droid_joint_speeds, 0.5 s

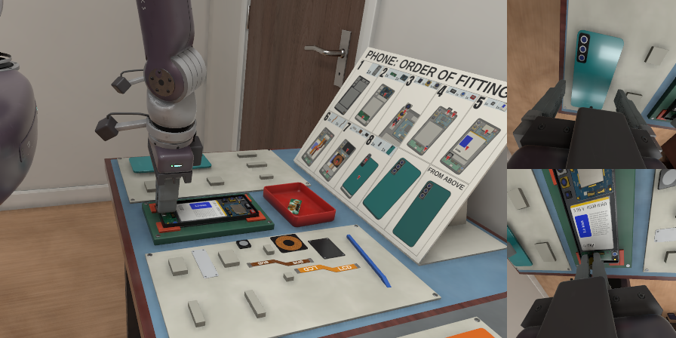R joints -24 16 47 105 68 14 -41, 330 -11 34, 1 26 -97, -2 -97 -26, 9. L joints 4 27 26 114 0 13 -4, 374 214 43, 0 0 -100, 1 -100 0, 94. Torso joints 695. Base. Camera 194 -640 362, 38 84 -38, 92 -38 8

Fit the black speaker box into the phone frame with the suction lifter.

[0.18, 0.36, -0.82, 0.40, -0.83, -0.02, 0.65, 1.00, 0.00, 0.00, 0.00, 0.00, 0.00, 0.00, 0.00, 0.00, 0.000, 0.000, 0.000, 0.000]
